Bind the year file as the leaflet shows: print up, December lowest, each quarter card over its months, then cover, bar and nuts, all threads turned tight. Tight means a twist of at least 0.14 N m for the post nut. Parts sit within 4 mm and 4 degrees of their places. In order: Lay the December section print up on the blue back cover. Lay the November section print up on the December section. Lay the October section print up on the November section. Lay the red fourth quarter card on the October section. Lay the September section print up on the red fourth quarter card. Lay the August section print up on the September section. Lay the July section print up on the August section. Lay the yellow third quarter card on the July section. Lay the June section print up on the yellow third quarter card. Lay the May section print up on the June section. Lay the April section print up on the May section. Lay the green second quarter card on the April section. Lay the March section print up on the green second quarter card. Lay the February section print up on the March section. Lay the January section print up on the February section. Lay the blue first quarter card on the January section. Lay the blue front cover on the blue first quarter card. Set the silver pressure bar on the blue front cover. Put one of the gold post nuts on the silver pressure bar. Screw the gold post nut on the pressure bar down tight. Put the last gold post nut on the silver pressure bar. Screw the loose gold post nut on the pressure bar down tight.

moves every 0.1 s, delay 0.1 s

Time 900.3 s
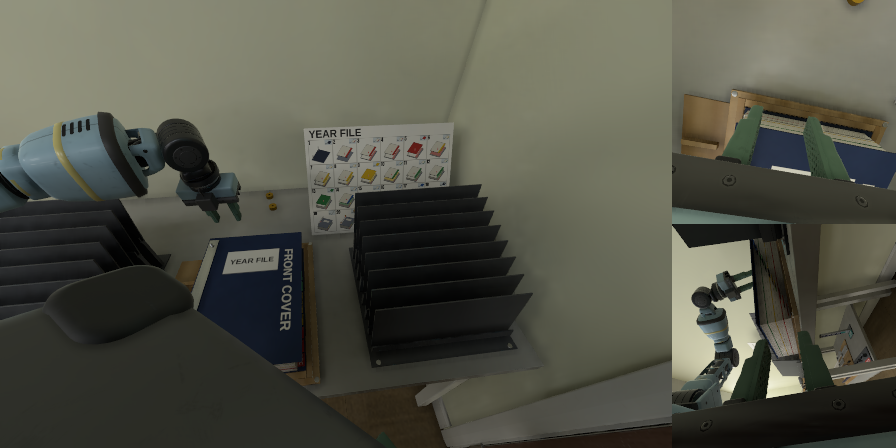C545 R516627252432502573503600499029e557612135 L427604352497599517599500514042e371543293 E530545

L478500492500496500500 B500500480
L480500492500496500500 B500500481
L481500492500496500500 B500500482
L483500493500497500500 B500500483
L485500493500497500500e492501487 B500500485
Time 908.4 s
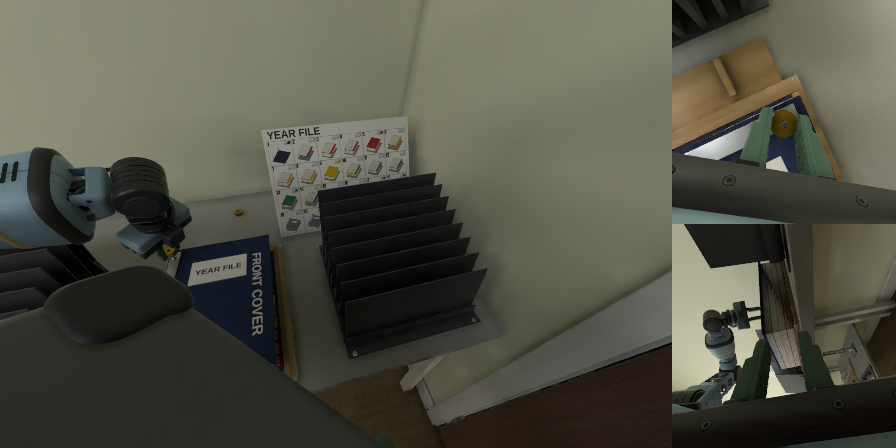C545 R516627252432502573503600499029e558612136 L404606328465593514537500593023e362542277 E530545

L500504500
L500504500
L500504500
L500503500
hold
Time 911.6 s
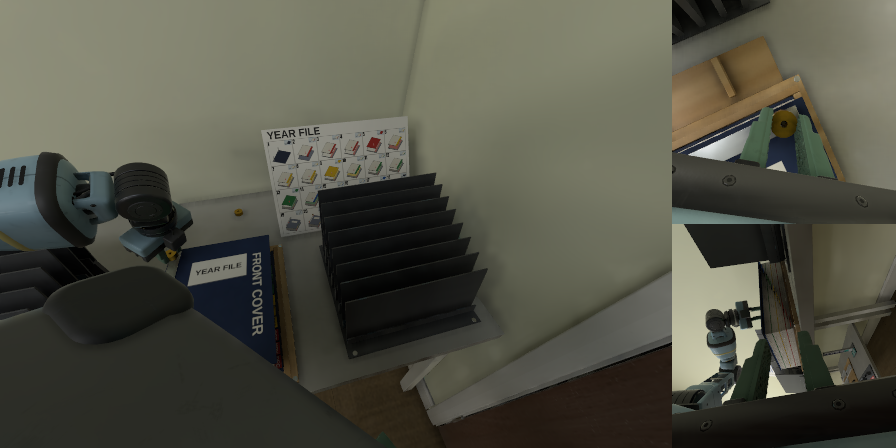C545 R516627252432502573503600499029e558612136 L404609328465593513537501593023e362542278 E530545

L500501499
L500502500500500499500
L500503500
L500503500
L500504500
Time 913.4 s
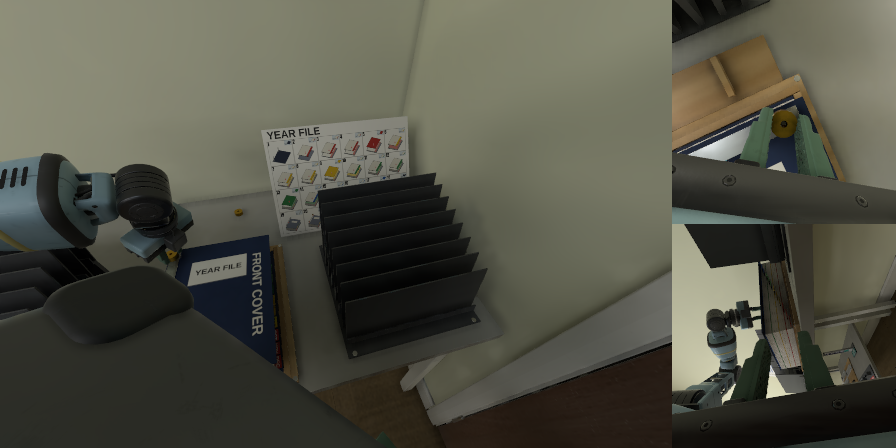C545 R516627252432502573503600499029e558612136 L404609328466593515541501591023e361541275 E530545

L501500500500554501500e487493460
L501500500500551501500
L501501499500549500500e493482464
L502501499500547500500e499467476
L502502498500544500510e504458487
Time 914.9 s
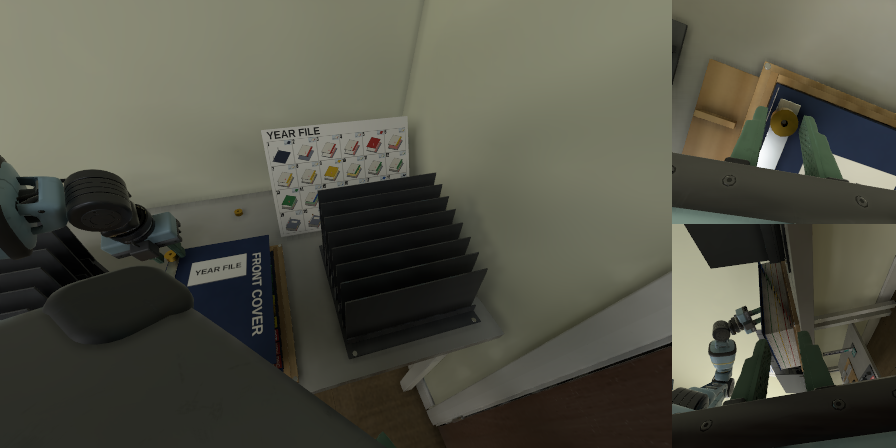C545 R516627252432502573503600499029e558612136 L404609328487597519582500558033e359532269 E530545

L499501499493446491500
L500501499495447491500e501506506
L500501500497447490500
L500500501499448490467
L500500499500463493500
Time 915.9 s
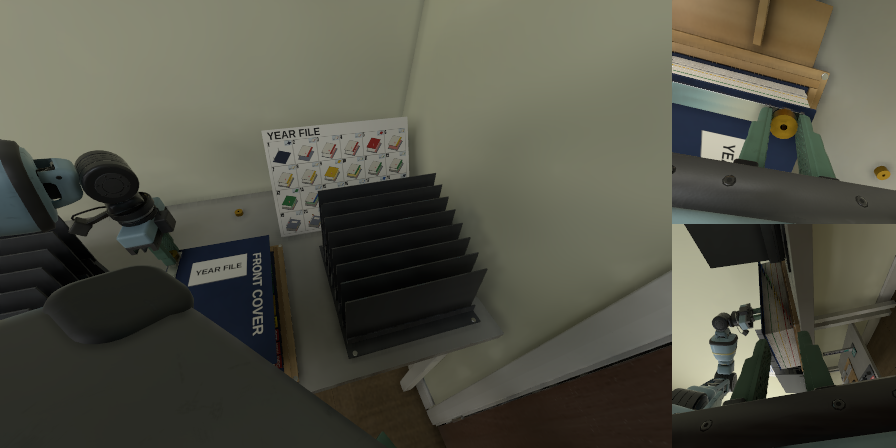C545 R516627252432502573503600499029e558612136 L404610328500600499474501597025e360535270 E530545

L500500500501554500500
L500500500501557500500e501501501
L500500500501557500500
L500500500501557501500
L500500499501557501500e501501501
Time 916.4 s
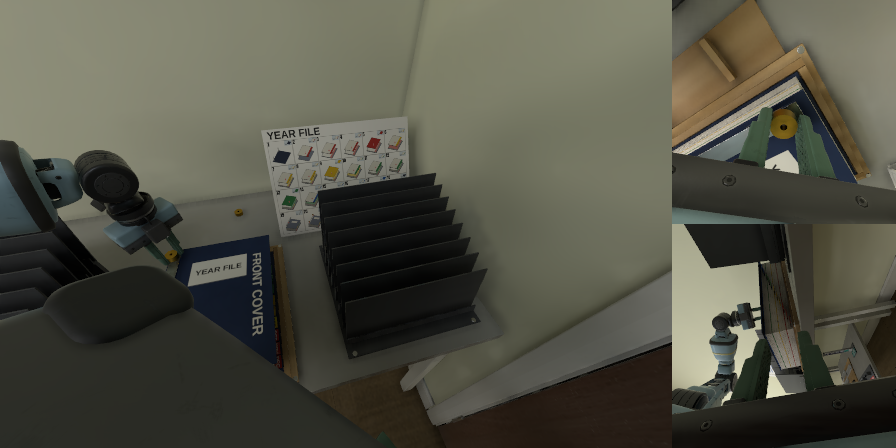C545 R516627252432502573503600499029e558612136 L404610328500600500567500574025e360534270 E530545

L500500499500556500500
L500500499500557500500
L500500499500557501500e500501500
L499500499500557501500
L499500499500557500500
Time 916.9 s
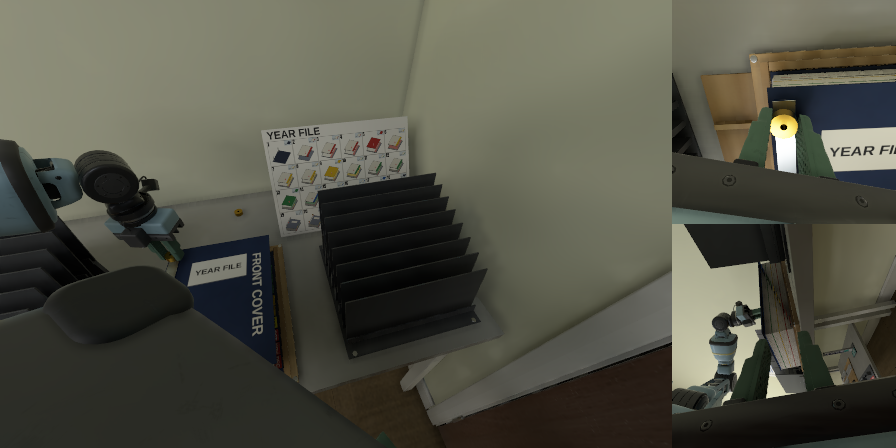C545 R516627252432502573503600499029e558612136 L404610328500600500597500477024e360534270 E530545

L499500499500556501500
L499500500501557501500e500501500
L499501500500557500500
L499501500501557500500
L499501500501557500500e500501499
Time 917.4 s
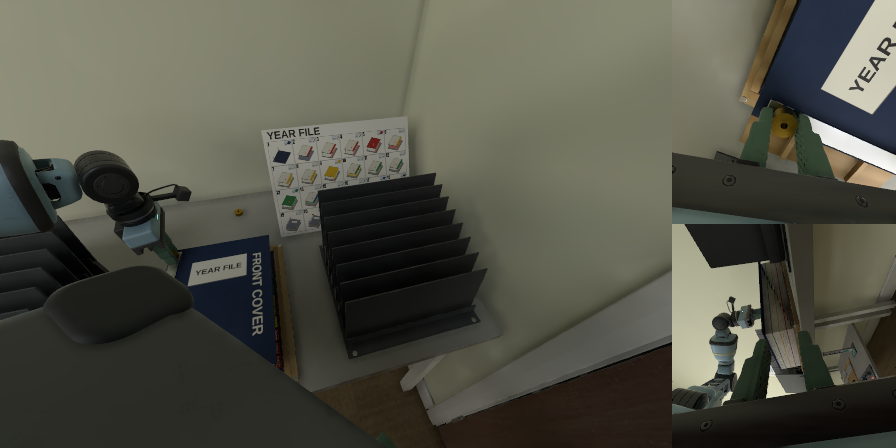C545 R516627252432502573503600500029e558612136 L404610328500600500527500404023e360534270 E530545

L500501500501556501500
L500501500501557501500
L500501500501557500500e500500500
L500501500501557500500
L500501500501557500500
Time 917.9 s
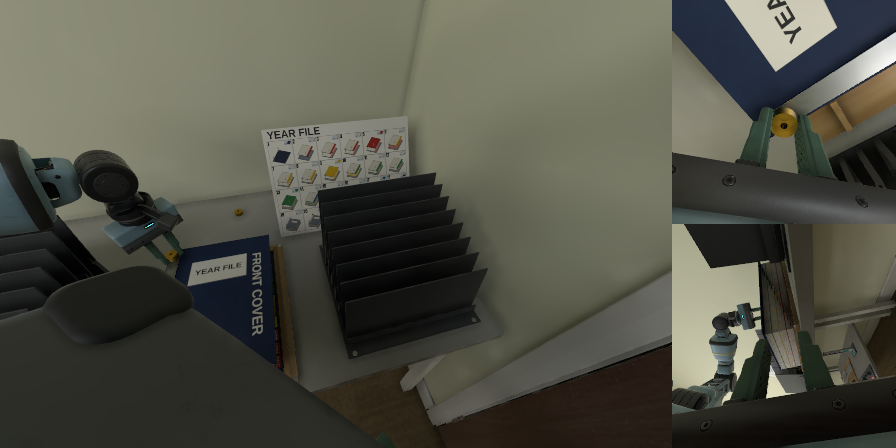C545 R516627252432502573503600500029e558612136 L404610328500600499428500430023e360534270 E530545

L500501500501556500500e500501500
L499501500501557500500
L499501500501557500500
L499501500501544500510
L499501500501521500500
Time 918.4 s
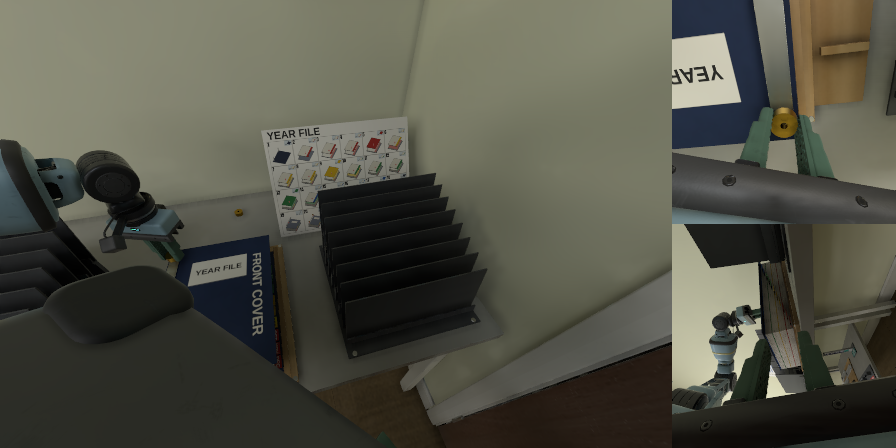C545 R516627252432502573503600499029e558612136 L404610328500600499404500527023e360534271 E530545

L500500500
hold
L500500500500487500500e499503498
L500500500500465499500
L500500500500449499500
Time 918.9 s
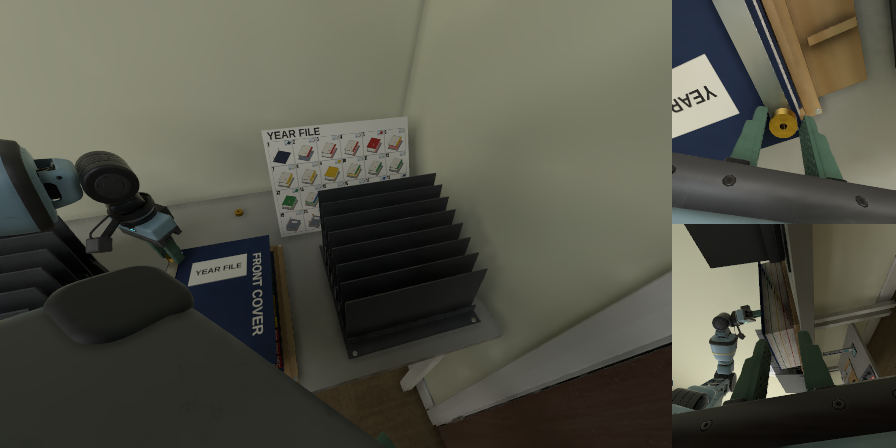C545 R516627252432502573503600499029e558612136 L404610328500600500403500523033e360534270 E530545

L500499500500443500500e500501500
L500500500499443500500
L500500501499443500500
L500501500500443500500
L500500500500443500500e500502500
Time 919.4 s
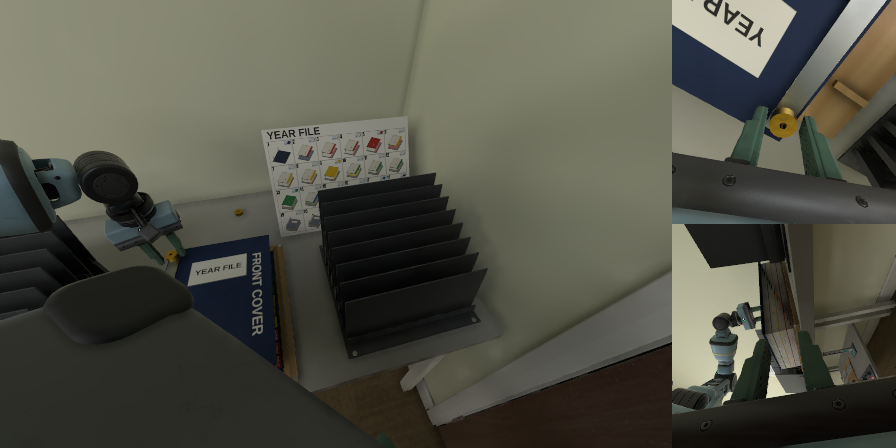C545 R516627252432502573503600499029e558612136 L404610328500600500432500427033e360533270 E530545

L500500500500443499500
L500500500500444499500
L500500500499444500500e500501501
L500500500499443500500
L500500500500443499500
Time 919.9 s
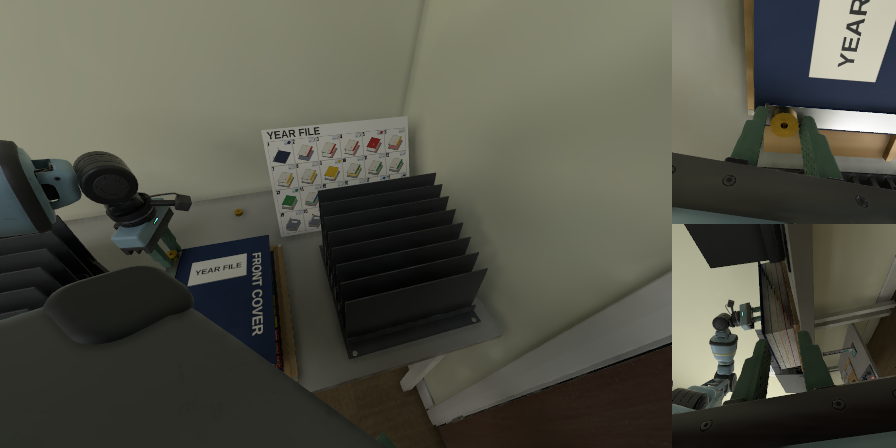C545 R516627252432502573503600499029e558612136 L404610328500600500531500405033e360534270 E530545

L500500500500443499500e499501498
L500500500499443499500
L500500500499443500500
L500500500499443500500e500501501
L500500500500443500500
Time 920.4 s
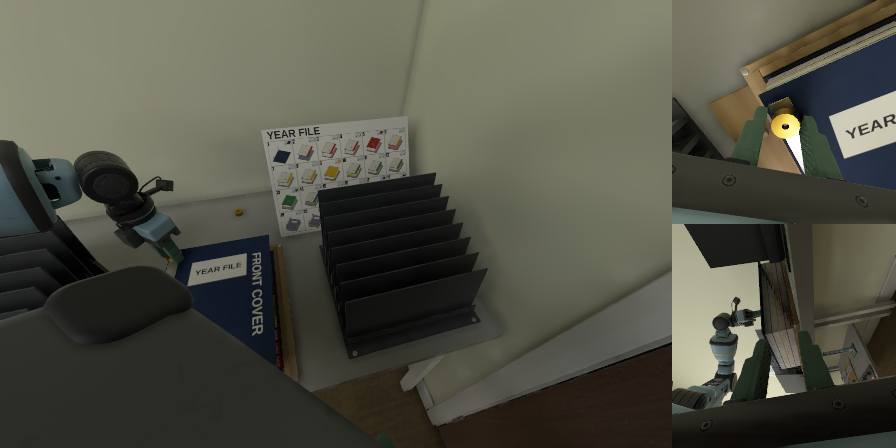C545 R516627252432502573503600499029e558612136 L404610328499600500598501482033e360534270 E530545

L500500500500443500500
L500500500500444499500e501502501
L501500500500443499500
L500500500500443499500
L500500500499443500500e500502501
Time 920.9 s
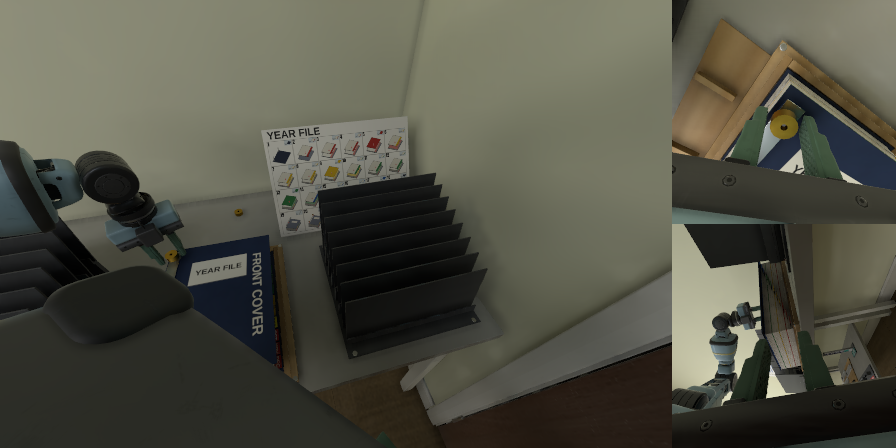C545 R516627252432502573503600499029e558612136 L404610328500600500563500578033e360534270 E530545

L500500500499444500500
L500500500500444499500
L500500499500452500467
L500500500500473500500
hold
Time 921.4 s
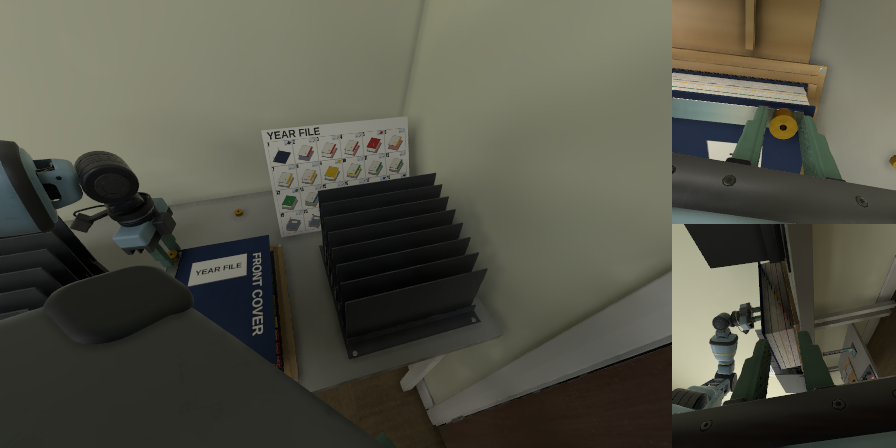C545 R516627252432502573503600499029e558612136 L404610328500600500473500596025e360534270 E530545

hold
hold
hold
L500500500500524500500e500503500
L500500500500548500500
L500500500501556500500
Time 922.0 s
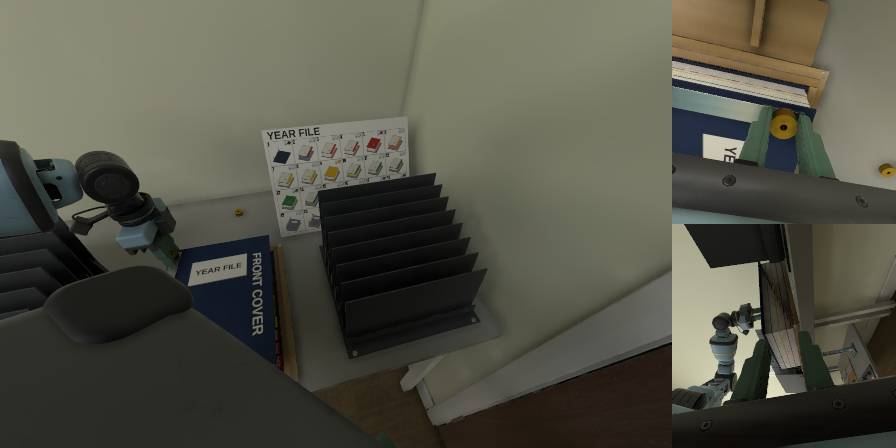C545 R516627252432502573503600499029e558612136 L404610328500600499495501600025e360535270 E530545

L500500500501556500500e501501501
L500500500500557500500
L500500500501557500500
L500500499501557501500e499500498
L500500499501557501500
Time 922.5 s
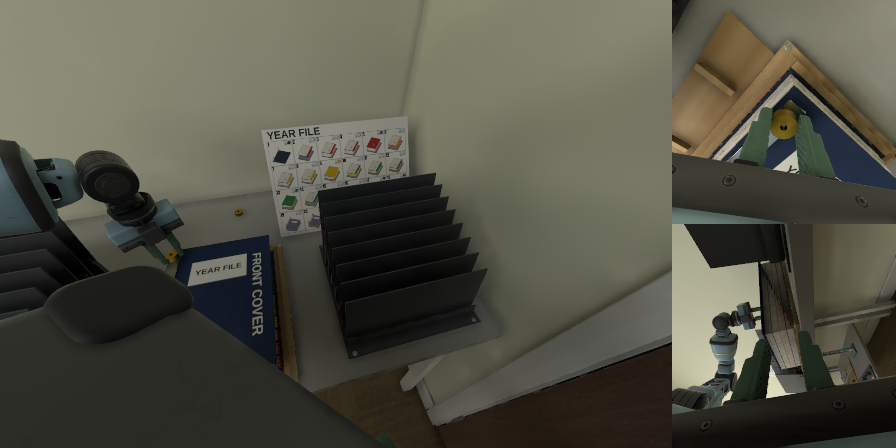C545 R516627252432502573503600499029e558612136 L404610328500600500585500553025e360534270 E530545

L500500499500557500500
L499500499500557501500
L499500499500557501500e500502500
L499500499500557501500
L499500499500557501500
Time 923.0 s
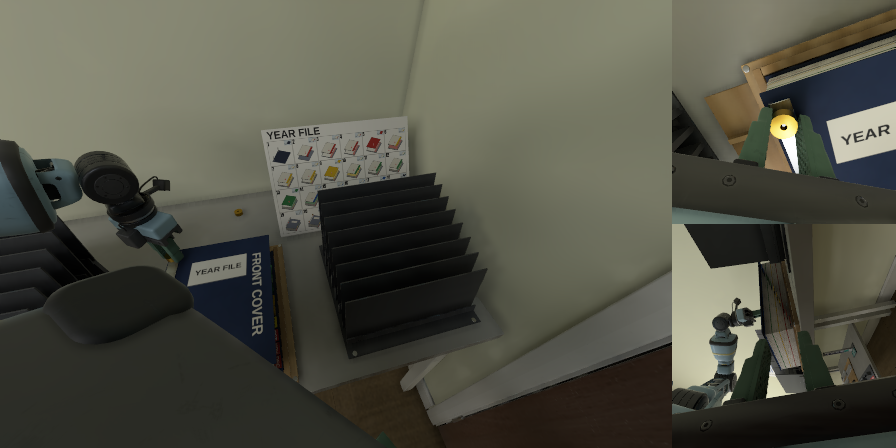C545 R516627252432502573503600499029e558612136 L404610328500600500587500451024e360534270 E530545

L499500499500557501500
L499500500501556501500e499501498
L498501500501557501500
L498501500501557501500
L498501500501557501500e500500500
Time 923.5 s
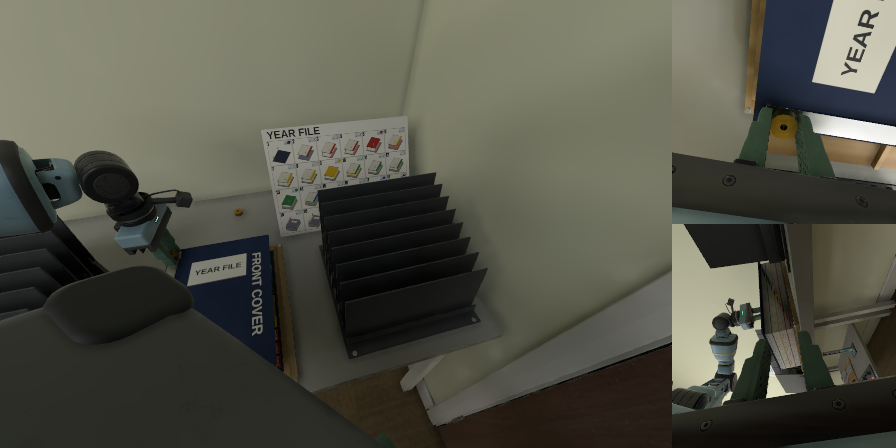C545 R516627252432502573503600499029e558612136 L404610328501600500499500400024e360534270 E530545

L498501500501557501500
L499501501501556500500
L499501501501557500500e499501498
L499501501501557500500
L499501501501556500500
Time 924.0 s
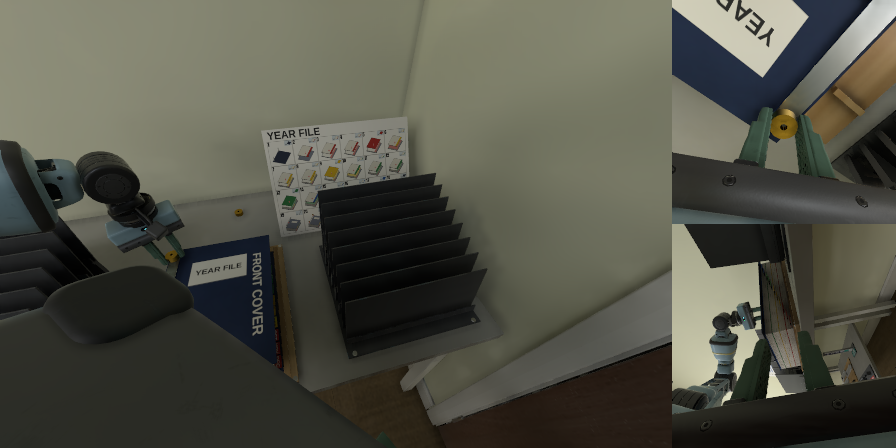C545 R516627252432502573503600499029e558612136 L404610328500600499412500453024e360534270 E530545

L499501501501557500500
L499501501501556500510e500501500
L499501501501538500508
L500501501501515500500
hold
